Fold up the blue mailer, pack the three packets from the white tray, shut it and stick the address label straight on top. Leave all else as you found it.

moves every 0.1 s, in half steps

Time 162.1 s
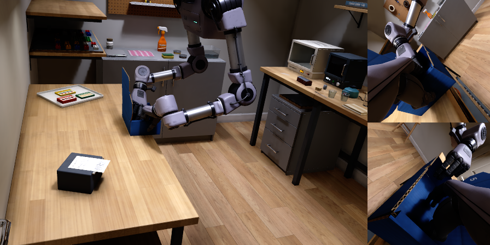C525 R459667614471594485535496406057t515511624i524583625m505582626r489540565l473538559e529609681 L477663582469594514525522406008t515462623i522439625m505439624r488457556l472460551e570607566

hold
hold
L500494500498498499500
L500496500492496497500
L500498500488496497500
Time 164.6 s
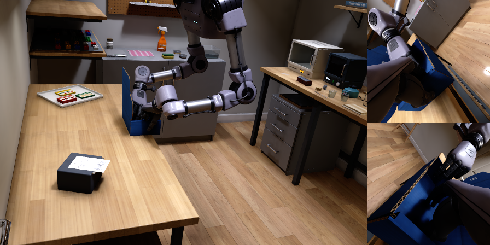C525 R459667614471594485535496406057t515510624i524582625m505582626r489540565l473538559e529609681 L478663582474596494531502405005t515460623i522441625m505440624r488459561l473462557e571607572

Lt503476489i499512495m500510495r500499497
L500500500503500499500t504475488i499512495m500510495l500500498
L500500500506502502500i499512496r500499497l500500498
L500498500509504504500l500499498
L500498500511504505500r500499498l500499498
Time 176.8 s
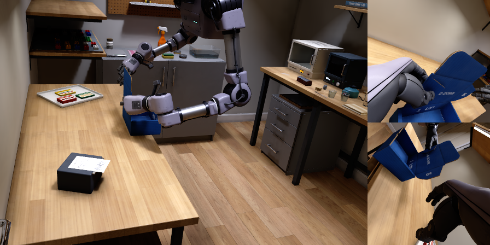C525 R431640667445582486489476403063t515508624i524586626m505586626r489540566l473538559e516583746 L456634585481536591597493523003t514460623i521442625m505442624r488457556l472460551e565609568

R420508531468572505500
R421508525466574504500
R419508521463576505500 Lm500510495l500500499
R421506518463572505500
R434504514472558503500e519564386
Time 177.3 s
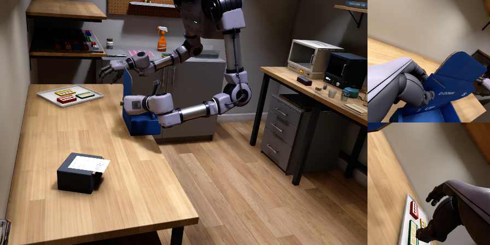C525 R410642674438578499438450439064t515508624i524586626m505586626r489540566l473538559e523597728 L456634585481537591597493523003t514460623i521442625m505442624r488457556l472460550e565609568

R446504510478546500500e511554392 Lt502483493i499509497m500511494
R455508504481540497500e492540421 Lt501486494i500507497m500510495
R446504506479542499500
R421504511474552495500 Lt502483493i500509497m500511495
R399506513469562492500 Lt501486495i500507498m500510495
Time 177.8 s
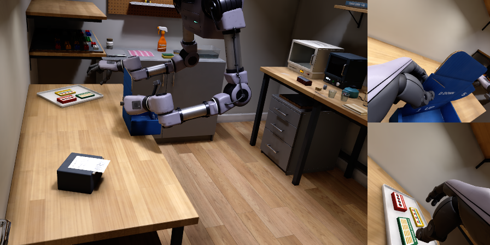C525 R394644678442581507420444481064t515508624i524586626m505586626r489540566l473538559e518608707 L456634585480536591597493523003t514460623i521442625m505442624r488457556l472460550e565609568

R391508510470562488500 Lt501484494i500508497
R387508512472562481500t500499500i500501500 Lt502481492i499509496m500512494
R392508511476554475500 Lt502479491i499511496m500513493
R394508509479550470500 Lt502481492i499509497m500512494
R401506509482546462500 Lt503479491i499511496m500513493
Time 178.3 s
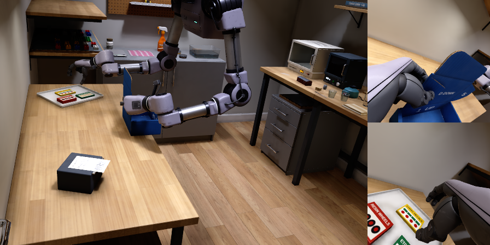C525 R367647681465593512414463535065t515507624i524587626m505586626r489540566l473538559e488611686 L456634585480537591597493524002t514459623i521442625m505442624r488457556l472460550e565609568

R410506510485542457500 Lt503478490m500514493
R420504510486540448500 Lt502482492i499509496m500512494
R434502510490536446500 Lt503478490i499511496m500514493
R459496504494522462500 Lt502485494i500508497m500510495
R486496500498508484500 Lt502483493m500511494
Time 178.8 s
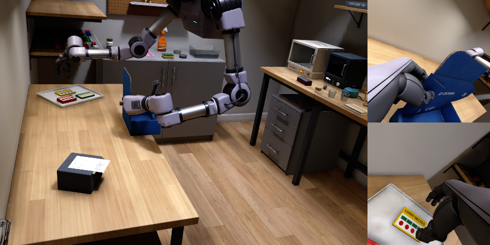C525 R352647683505600507420500561065t515507624i524587626m505586626r489540566l473538559e451595675 L456634585480537591597494523003t514459623i521442625m505442624r488457556l472460550e565609568

Lt501486495i500507498m500510495
Lt502485494i500508497
Lt502482493i500509497m500512494
Lt503479491i499510496m500513493
R500508500t500498500i500501500m500502500 Lt502486495i500507498m500510495
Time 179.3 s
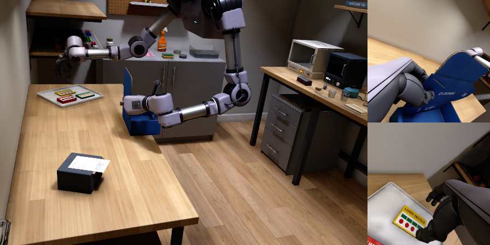C525 R352648683505600507421500561065t515507624i524587626m505587626r489540566l473538559e451594675 L456634585481536591597493523002t514459623i521442625m505442624r488457556l472460550e565609568

R499538502 Lt502483493i500508497m500512494
R501568503i500502500 Lt502480491i499510496m500513493
R501578503500502500500i500501500 Lt503477489i499511495m500514492
R499566502t500502500i500499500m500498500 Lt503478490
R500552500t500504500i500499500r500500499
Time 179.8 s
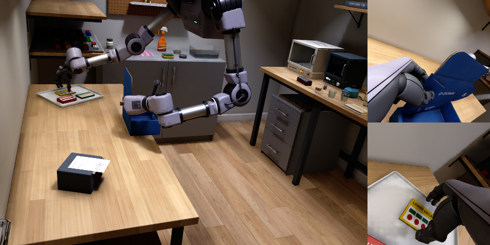C525 R352664684506600507421500561066t515506624i524588626m505587626r489540566l473538559e447591673 L456634585481536591597493523002t514459623i521442624m505442624r488457556l472460550e565609568

R501542498t500508500i500497500m500496499r500500497l500500499
R501524498t501500500i500501500m500499500r500499500l500500501
Rt500498500i500499500m500501500r500500501l500500501
hold
Rt500501500i500499500m500498500 Lt502481492i500509497m500513494
R502504501t500503500m500498500 Lt503478490i499511496m500514492
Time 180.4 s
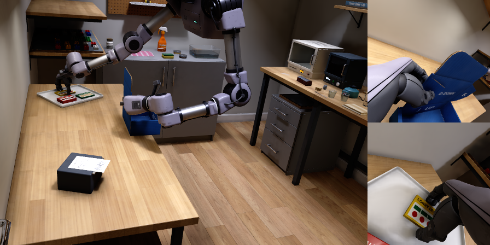C525 R352668684505600507421499561063t515508624i524586626m505586625r489540566l473538560e444589671 L456634585481536591597493523002t514459623i521442624m505442624r488457556l472460550e565609568

Rt500507500i500497500m500497500r500500498l500500499
Rt500512499i500494500m500495499r500500497l500500497
Rt501511499m500495499r500500497
Rt501509499i500494500m500494499r500500497l500500497
Rt500509499i499493499m500493499r500500497
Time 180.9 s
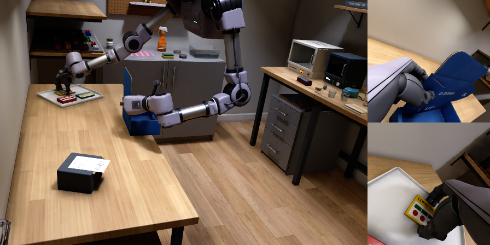C525 R351668684505600507421499561054t515514624i524584625m505583625r489540562l473538556e444588671 L456634585481536591597493523002t514459623i521442624m505442624r488457556l472460550e565609568

Ri499492499m500492499r500500497l500500498
Rt500510499r500500497l500500498
Rr500501497l500501498
hold
Ri500494500r500501498l500501498
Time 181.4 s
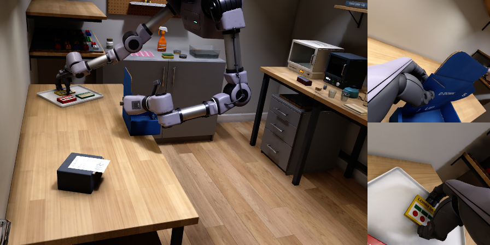C525 R351668684505600507421499561053t515514624i524582625m505582625r488541557l473539553e444588671 L456634585481536591597493523002t514459623i521442624m505442624r488457556l472460550e565609568

hold
R504502501
R504498501r500501499l500501499
R503486499
R500466500
R500444500
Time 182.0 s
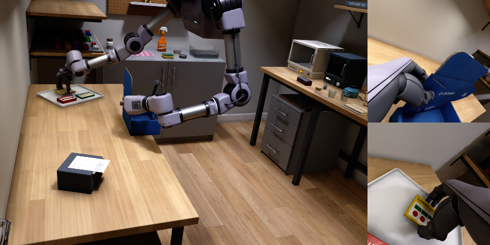C525 R352665684505600507421500561053t515514624i524582625m505582625r488542556l472540551e446590672 L456634585481536591597493523002t514459623i521442624m505442624r488457556l472460550e565609568

R502426501
R502438501
R500466500
R500492500
hold
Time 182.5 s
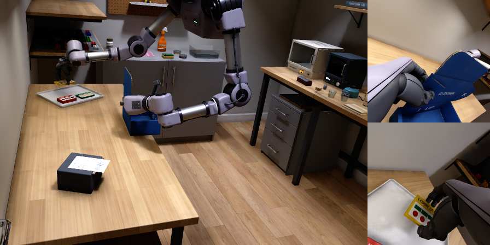C525 R352653684505600507421500561053t515514624i524582625m505582625r488542556l472540551e450594674 L456634585481536591597493523002t514459623i521442624m505442624r488457556l472460550e565609568

hold
R524498496505484522500
R550496492508470546500
R583500490512460551500 Lt503479490i500510496
R590490487516456549500 Lt503480491
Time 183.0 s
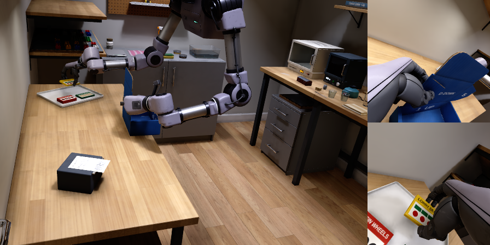C525 R362651682475596512414472542053t515514624i524582625m505582625r488542556l472540551e471606680 L456634585481536591597493523002t514459623i521442624m505442624r488457556l472460550e565609568

R600484486519450544500 Lt503478490i500511496m500515492
R609486487522448536500
R617484488524442530500
R621484486528436523500
R621484483532432516500
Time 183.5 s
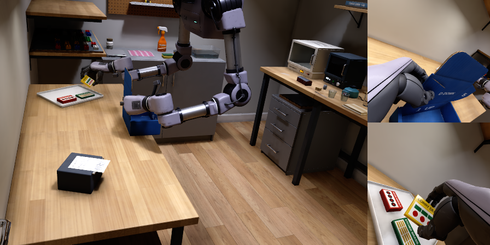C525 R389646679445583511417446489053t515514624i524582625m505581625r488542556l472540551e509611698 L456634585481536591597493523002t514459623i521442625m505442624r488457556l472460550e565609568

R616484483534428510500
R595486486531436508500e564454599
R571490489524448506500e524450602
R554494490521456501500e496448605
R553494489520458499500e490448592
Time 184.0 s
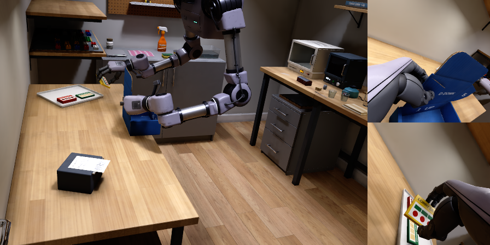C525 R410643675437578502437451439053t515514624i524582625m505581625r488542556l472540551e523600724 L456634585481536591597493523002t514459623i521442625m505442624r488457556l472460550e565609568

R562492485525448498500e495450578
R575490480533434497500e491442580
R582488477537426498500e478436581
R584490474538424496500
R588492467535424494500
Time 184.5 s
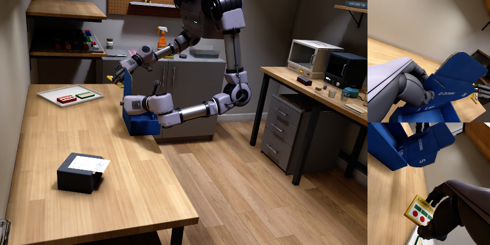C525 R429641669441580490484476404053t515514624i524582625m505581625r488542556l472540551e519585743 L456634585481536591597493523002t514459623i521442625m505442624r488457556l472460550e565609568

R590494461530428494500
R588496450524438492500
R584500440518450490500
R576500428510464488500
R570500419504474486500
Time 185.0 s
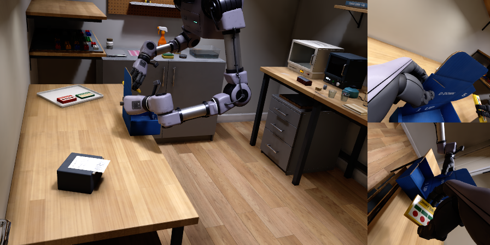C525 R451640653454586480527492404053t515514624i524582625m505581625r488542556l472540551e519587742 L456634585481536591597493523002t514459623i521442625m505442624r488457556l472460550e565609568

R559502410501484484500
R552504402501492479500
R540508395502496475500
R527512393502496471500
R514514390506494466500
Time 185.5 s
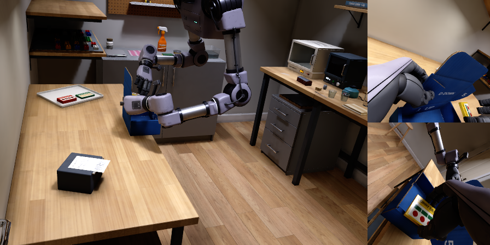C525 R463643628473594479531488406053t515514624i524582625m505581625r488542556l472540551e531605706 L456634585480536591597493523002t514459623i521442625m505442624r488457556l472460550e565609568

R507516390511492462500
R502538420511492472500
R502564453510496488500
R504586486510500499500 Lt503481492i500509497m500514493
R504590501509502504500 Lt504480491i500510496m500514492
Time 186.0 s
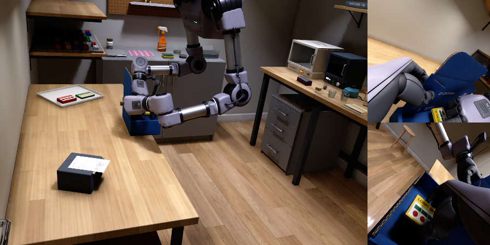C525 R464658613488599488533492406053t515514624i524582625m505581625r488542556l472540551e527609678 L456634585481536591597493523002t514459623i521442625m505442624r488457556l472460550e565609568

R502574504508502503500 Lt504479491i500511496m500515492
R502550501506502502500
R500528500
R500514500502500501500
hold
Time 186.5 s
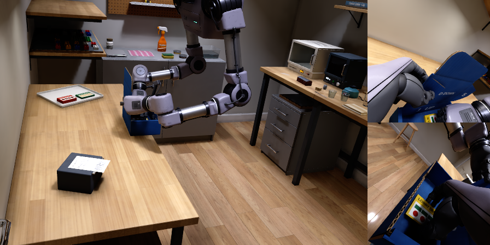C525 R464667614487599492532496405053t515514624i524582625m505581625r488542556l472540551e527610678 L456634585481536591597493523002t514460623i521443625m505442624r488457556l472460550e565609568

R500502500
hold
hold
R500500500
hold
hold
Rt502511499i500495500r500501500
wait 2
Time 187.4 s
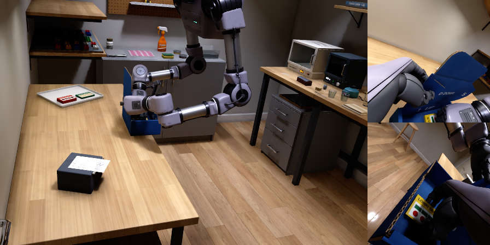C525 R464667614487599492532497405053t515514624i524582625m505581625r488543556l472540551e527610678 L456634585481536591597493523002t514460623i521443625m505443624r488457556l472460550e565609568

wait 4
Rt501509499i500496500m500496499
Rt500503500i500499500m500499500
Rt500499500i500501500m500501500
hold
R500498500 Lt502481492i500509497m500513493
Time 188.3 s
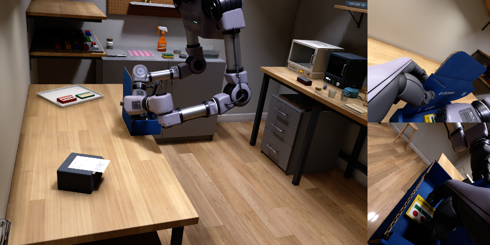C525 R464667614487599492532497405056t515512624i524583625m505583625r488543556l472540551e527610678 L456634585481536591597493523002t515460623i521443625m505443624r488457556l472460550e565609568

R502486501497500501500 Lt501487495i500506498m500509495
R502470501496500499500t500498500i500502500m500501500
R500448500496500495500t500494500i501506500m500505500r500499501l500500501 Lt501486495
R497424498495498490500t500497500i500502500m500501500r500498503l500499503 Lt501485494i500507497m500510495
R495408504492498487500t500496500i500503500m500503500r500499505l500498505 Lt502482492i500509496m500511494
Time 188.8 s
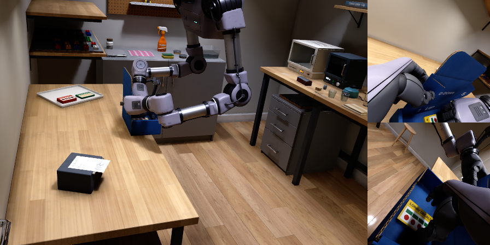C525 R464657614490599489533492406064t515508624i524587625m505586625r488542557l472540553e527610678 L456634585481536591597493523003t514460623i521442625m505443624r488457556l472460550e565609568

R494408520492500490500t500497500i500502500m500503500r500499505l500498505 Lt502479491i500510496m500513493
R497436553490506508500t500497500r500499505l500499504 Lt502481492i500509497m500512494
R496468583490510529500m500502500r500499505l500500503 Lt501487495i500506498m500509495
R496486605493508536500l500500502
R490486610498502537500r500499502 Lt502485494i500507497m500510495
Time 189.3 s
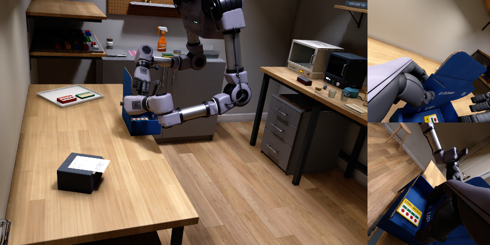C525 R462642628477596482530489405069t515505624i524589625m505589625r489541565l473538559e528607701 L456634585481536591597493523003t514460623i521442625m505442624r488457556l472460550e565609568

R481488609500498533500 Lt502482493i500509497m500512494
R478492607503496528500 Lt503479491i500510496m500513493
R474496610508494524500 Lt502481492i500509497m500512494
R471500610511494519500 Lt503480491i500510496m500513493
R468502608512496515500 Lt503478490
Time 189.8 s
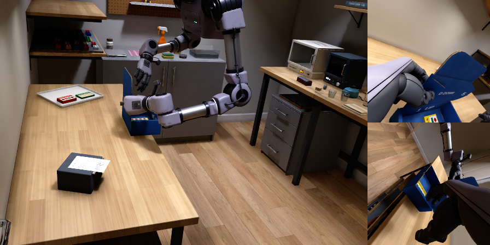C525 R456640657456588484535500406069t515505624i524589625m505589625r489540566l473538559e517585744 L456634585481536591597493523002t514460623i521442624m505442624r488457556l472460550e565609568

R464502603513498513500 Lt502481492i500509497m500512494
R458502594511504512500 Lt503480491i500510496m500513493
R451502583507512512500 Lt503478490
R440504563497528512500
R432504546487544513500
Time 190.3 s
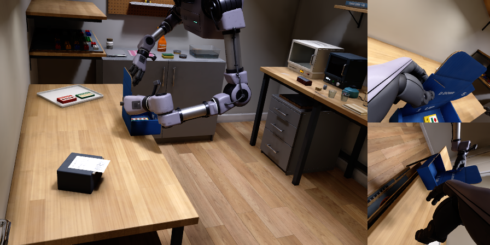C525 R443640680447585493526509404069t515505624i524589625m505589625r489540566l473538559e499557762 L456634585481536591597493523002t514459623i521442624m505442624r488457556l472460550e565609568

R436504528477558514500
R444502516469566515500
R451502506462570514500
R452502500461570513500e613608426
R449502493459568512500e617624390
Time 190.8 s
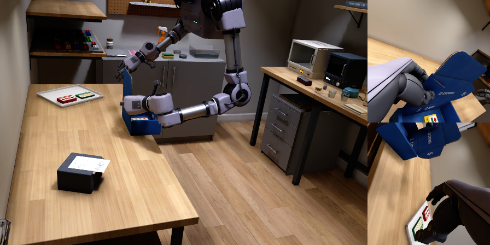C525 R428640685438578504470482406069t515505624i524589625m505589625r489540566l473538559e516572754 L456634585481536591597493523002t514459623i521442624m505442624r488457556l472460550e565609568

R450502489457570510500e597620370
R448502485458570509500e564604372 Lt502481492i500509497
R444500483457568508500 Lt503479491i500510497m500514493
R437498480455566507500 Li500510496
R427498476455566507500
